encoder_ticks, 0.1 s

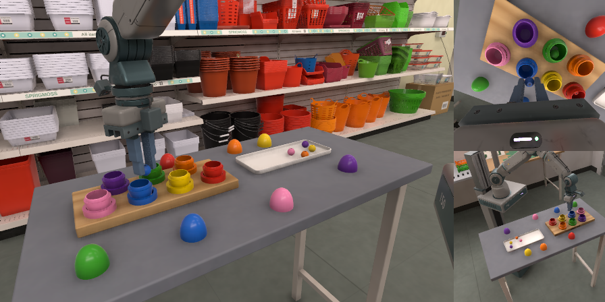R joints -29 53 -37 80 35 59 -16, 663 71 94, 0 0 -100, 0 -100 0, 21. Torso joints 537. Base. Camera 291 424 304, 44 -82 -36, -89 -46 -4
1721,2652,1622,2955,2443,2717,1870,21,537,0,0,2048

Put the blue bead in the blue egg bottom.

1722,2657,1626,2956,2445,2710,1868,19,537,0,0,2048
